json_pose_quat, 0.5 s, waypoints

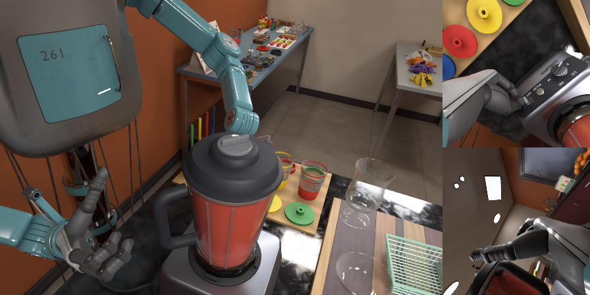R 509 -154 318, 49 71 51, 79 -61 8, 73, tips 71 -6 112, 23 80 105, 5 84 111. L 475 101 122, 27 -91 -31, 9 -30 95, 0, tips 9 -44 123, 21 -42 120, 6 -44 65. Base. Camera 793 -310 651, -51 65 -56, 76 64 5
{"right": {"position": [0.509, -0.154, 0.318], "rotation": [0.365, -0.427, -0.249, -0.789], "gripper": 0.073, "thumb": [0.071, -0.006, 0.112], "index": [0.023, 0.080, 0.105], "middle": [0.005, 0.084, 0.111]}, "left": {"position": [0.475, 0.101, 0.122], "rotation": [0.580, 0.802, 0.119, 0.085], "gripper": 0.000, "thumb": [0.009, -0.044, 0.123], "index": [0.021, -0.042, 0.120], "middle": [0.006, -0.044, 0.065]}, "base": [0.000, 0.000, 0.000]}

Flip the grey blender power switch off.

{"right": {"position": [0.518, -0.135, 0.319], "rotation": [0.364, -0.428, -0.253, -0.788], "gripper": 0.072, "index": [0.023, 0.081, 0.105]}, "left": {"position": [0.470, 0.106, 0.126], "rotation": [0.581, 0.800, 0.124, 0.085], "thumb": [0.013, -0.044, 0.121], "index": [0.021, -0.046, 0.123], "middle": [0.006, -0.044, 0.070]}}
